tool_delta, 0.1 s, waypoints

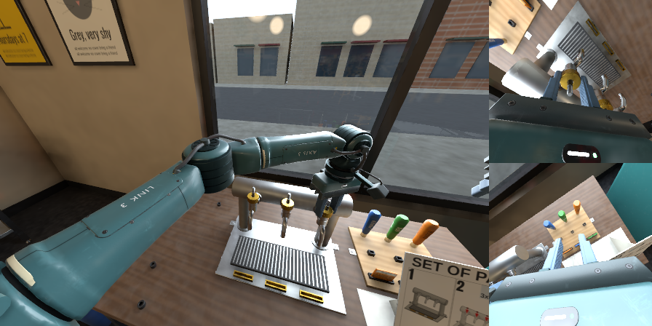R 513 225 255, 31 85 42, 82 -1 -58, 31. L 229 346 329, 1 100 1, -96 1 -27, 35. Base. Head 15 30. Camera 604, 0 51 86, 100 0 0

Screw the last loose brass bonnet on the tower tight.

R500499500501500499500 L499499500500499577490 B500500500
